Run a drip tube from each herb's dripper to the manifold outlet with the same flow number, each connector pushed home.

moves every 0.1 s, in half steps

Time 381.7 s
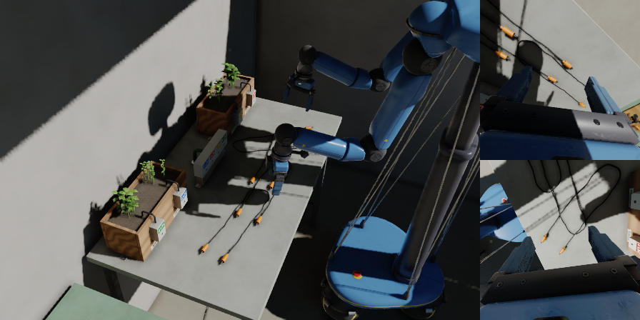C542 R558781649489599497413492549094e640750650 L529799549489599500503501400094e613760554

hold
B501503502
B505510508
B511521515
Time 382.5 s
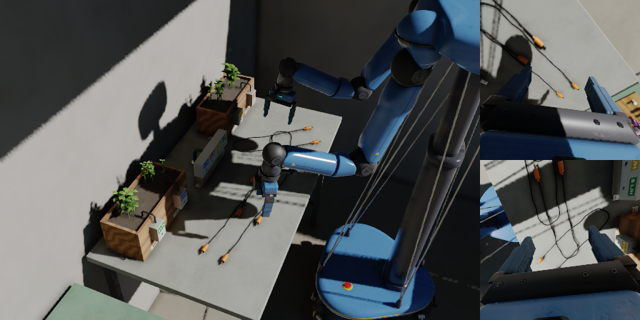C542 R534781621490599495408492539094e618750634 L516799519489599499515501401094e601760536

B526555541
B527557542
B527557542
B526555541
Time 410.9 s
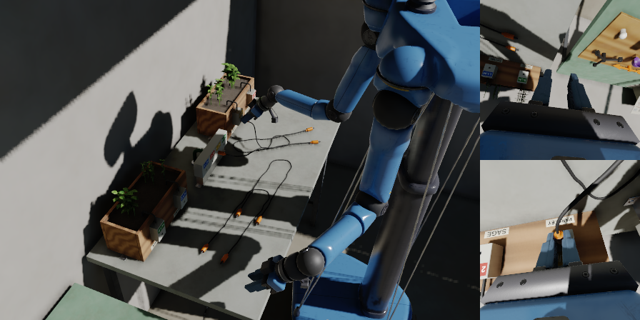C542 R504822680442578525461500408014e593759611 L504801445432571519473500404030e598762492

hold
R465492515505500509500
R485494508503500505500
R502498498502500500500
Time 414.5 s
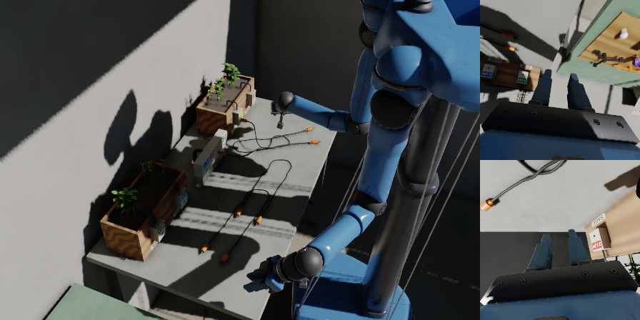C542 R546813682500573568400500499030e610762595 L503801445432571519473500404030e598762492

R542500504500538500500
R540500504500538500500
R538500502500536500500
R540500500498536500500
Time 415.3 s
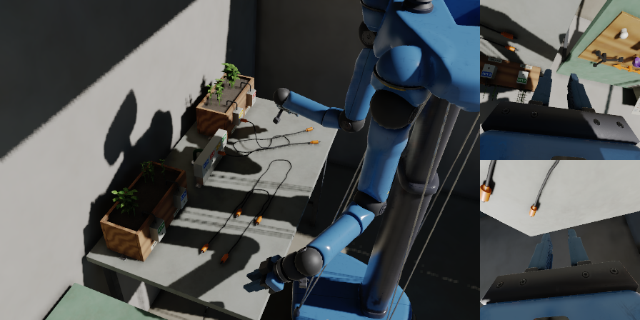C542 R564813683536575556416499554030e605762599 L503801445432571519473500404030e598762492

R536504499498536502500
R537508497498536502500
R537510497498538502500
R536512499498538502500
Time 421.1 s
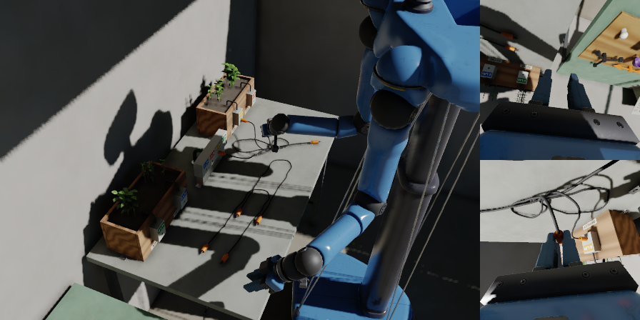C542 R527813642483573566403501474015e617762595 L503801445432571519473500404030e598762492

R445496451498462502500
R447496452498462500500
R447494452496462497500
R445494451496462497500
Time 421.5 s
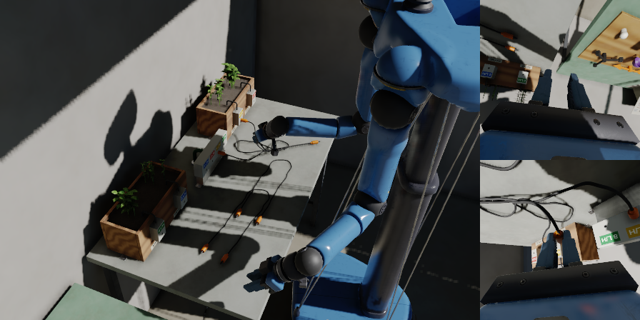C542 R515812631465574557415500447015e616762595 L503801445432571519473500404030e598762492

R445494449498464500500
R445496449498464500500
R447498452496462497500
R446498454496462497500
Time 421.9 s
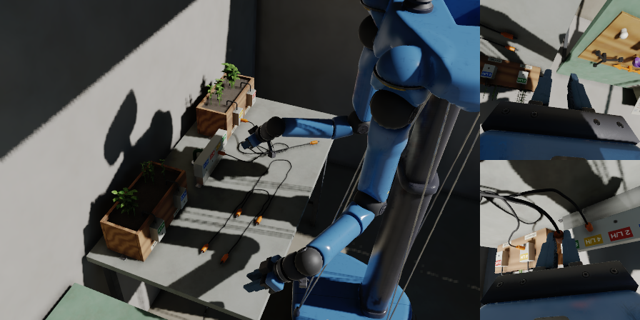C542 R503811620451576544434501425015e611762596 L503801445432571519473500404030e598762492

R444504457496464497500
R441510463498464498500
R444512471498470500500
R452514481498478500500
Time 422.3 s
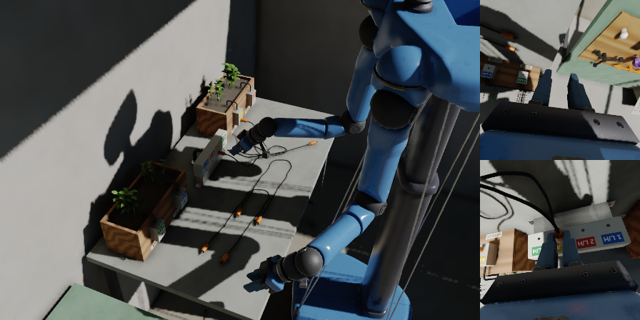C542 R490813612443577529455500410015e603762596 L503801445432571519473500404030e598762492

R467510489498488500500
R481506495500496500500
R490502497500498500500
hold
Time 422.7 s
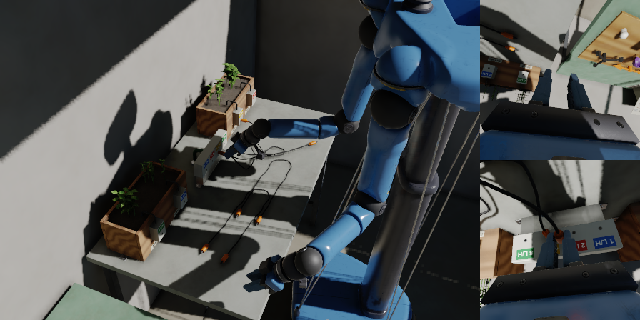C542 R485815610442578525461500408015e599762596 L503801445432571519473500404030e598762492

hold
R495506495
R488514488
R480522483
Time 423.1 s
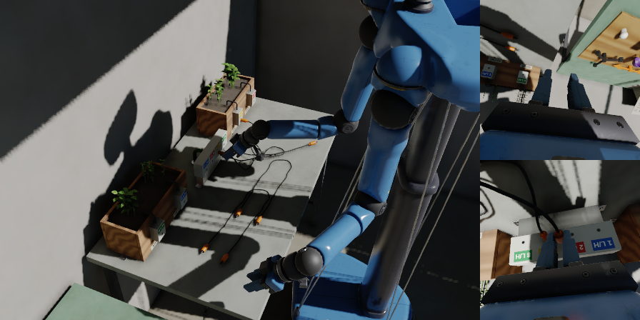C542 R484817609442578525461500408015e597761595 L503801445432571519473500404030e598762492

R475526478
R474522484
R475512494
R480504501
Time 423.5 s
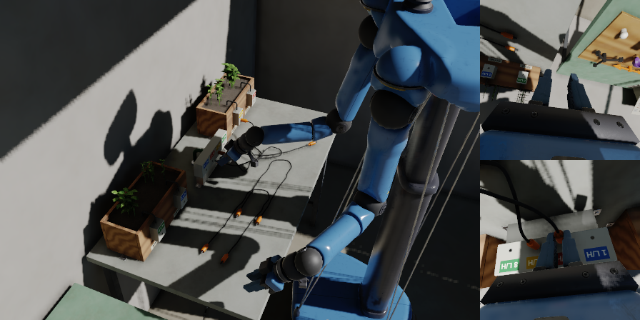C542 R478821606442577525461500408015e591760595 L503801445432571519473500404030e598762492

R485500506
R485498508500500502500
R485498508
R483498508502502502500
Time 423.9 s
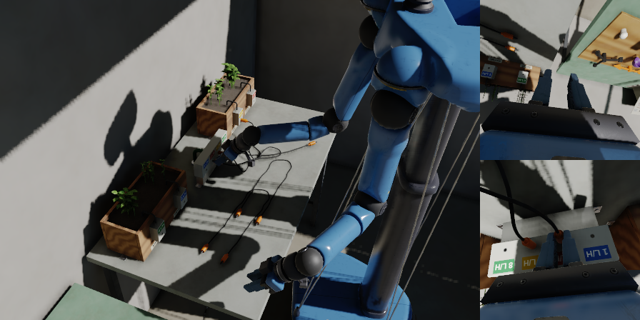C542 R475822606442578524461500408015e588760595 L503801445432571519473500404030e598762492

R480496509
R480496509501500504500
hold
hold
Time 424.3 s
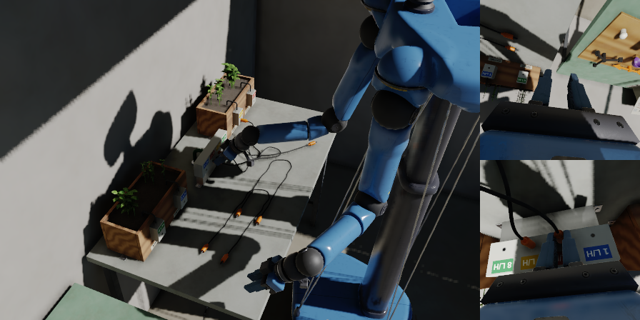C542 R475822607442578524461500408015e587759595 L503801445432571519473500404030e598762492

hold
R478496511
R470494514503502507500
R463492517505502509500
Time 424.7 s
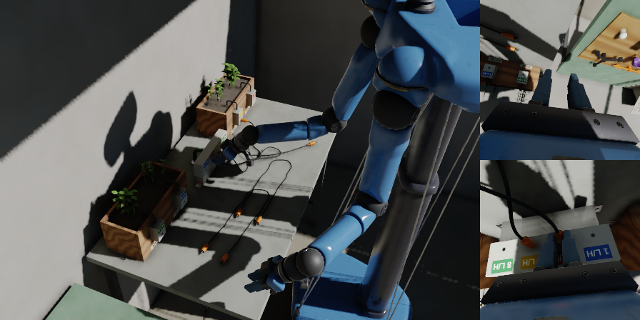C542 R474822607442578525461500408015e586759595 L504801445432571519473500404030e598762492

R457490520504500511500
R457490520
hold
hold
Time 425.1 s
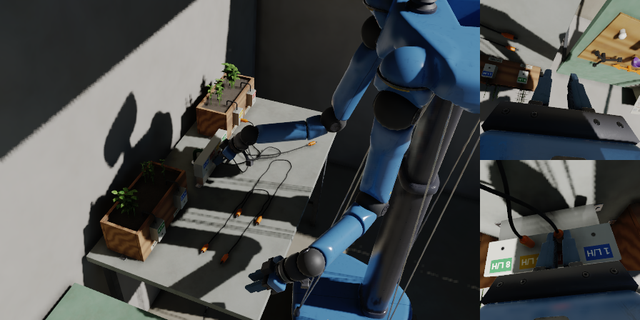C542 R474821607442578524462500408015e585759595 L504801445432571519473500404030e598762492

hold
R459490518
R457490518504502513500
R459490518
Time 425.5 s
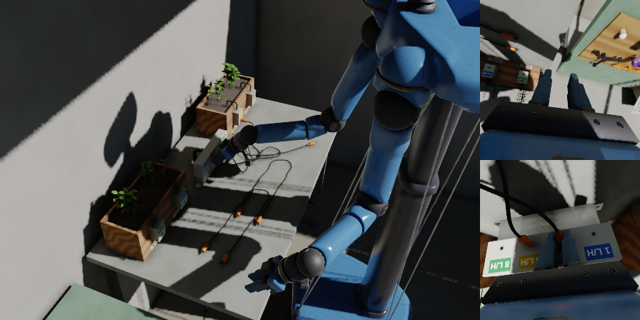C542 R473821608442577525461500408015e584759595 L504801445432571519473500404030e598762492

hold
hold
R483494508501500504500
R502498500500500500500
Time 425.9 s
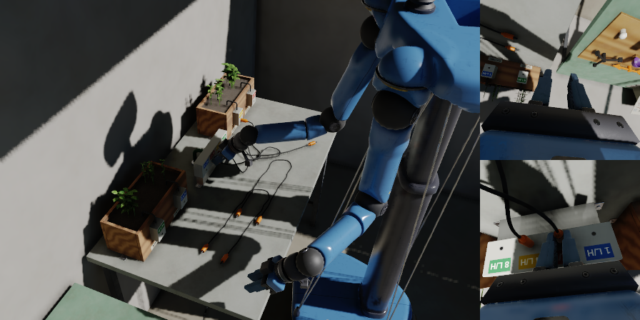C542 R473822608442577525461500408015e585759595 L503801445432571519473500404030e598762492

R504498499
R504498499
hold
hold
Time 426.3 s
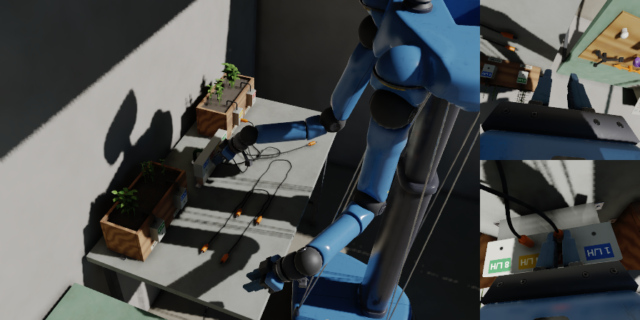C542 R473822608442577525461500408015e585759595 L503801445432571519473500404030e598762492

R504498501500500500510
R504498499500500500508
hold
hold
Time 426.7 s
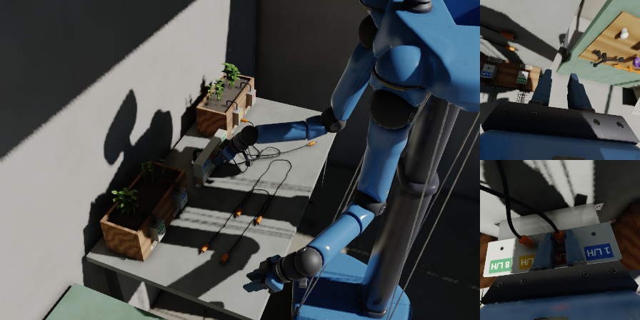C542 R473821607441577525461500408023e586759595 L503801445432571519473500404030e598762492

R504500499
R511504496
R517508492
R524508491
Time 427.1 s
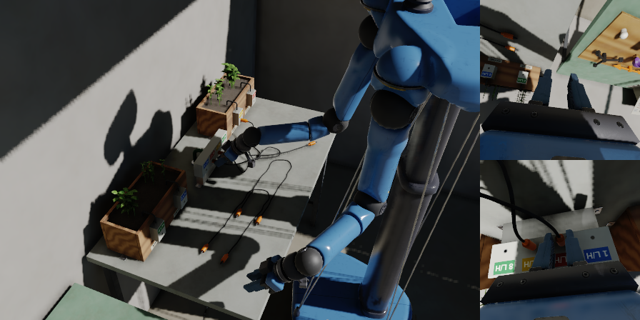C542 R476823606441577525461500408023e588760595 L503801445432571519473500404030e598762492

R528510490
R528508488
R524506489
R513504496
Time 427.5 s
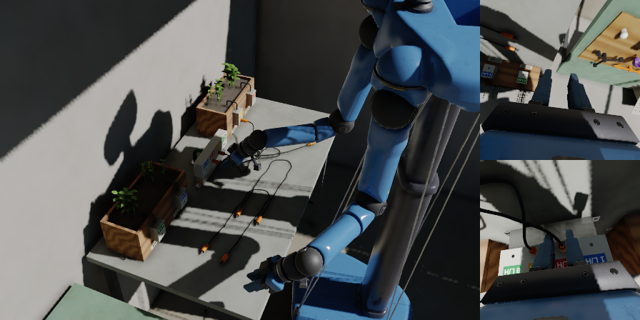C542 R482824604441577525461500408023e594761595 L503801445432571519473500404030e598762492

hold
hold
R500500500500502498489
hold
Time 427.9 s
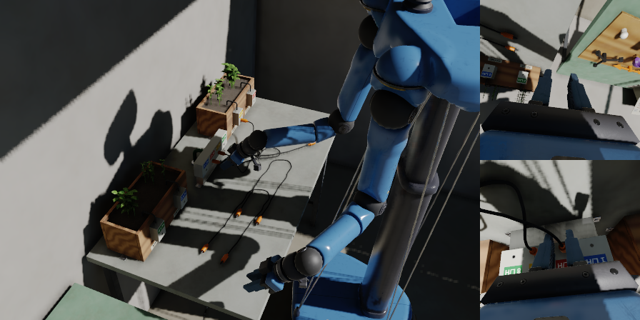C542 R482824604442578525460500408023e594761595 L503801445432571519473500404030e598762492

R500500500500500500500
R500500500
hold
hold
